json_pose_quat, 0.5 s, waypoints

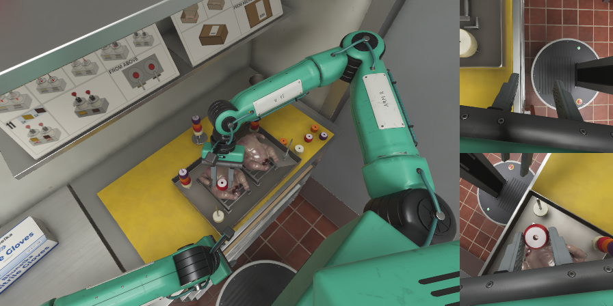R 438 -110 210, -28 33 -90, 77 64 -1, 35. L 300 6 92, -7 -43 -90, -98 17 0, 49. Base. Camera 212 73 856, 38 -36 -86, -69 -72 0
{"right": {"position": [0.438, -0.110, 0.210], "rotation": [0.204, -0.417, -0.881, -0.091], "gripper": 0.035}, "left": {"position": [0.300, 0.006, 0.092], "rotation": [0.169, 0.627, -0.747, 0.143], "gripper": 0.049}, "base": [0.000, 0.000, 0.000]}

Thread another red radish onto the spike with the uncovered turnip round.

{"right": {"position": [0.410, -0.062, 0.199], "gripper": 0.031}, "left": {"position": [0.300, 0.006, 0.091]}}
